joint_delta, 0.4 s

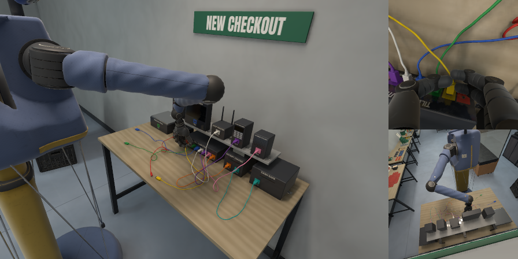R joints 82 36 -111 102 -66 -27 59, 762 -216 36, 25 -12 -96, -7 99 -14, 0, tips 0 -13 158, 15 3 160, -15 14 161. Torso joints 835. Base. Camera -145 -1050 787, 68 58 -45, 67 -74 6

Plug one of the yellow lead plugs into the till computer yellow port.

R501497503488501506492500t500512493i500491494m500487493 B500500500
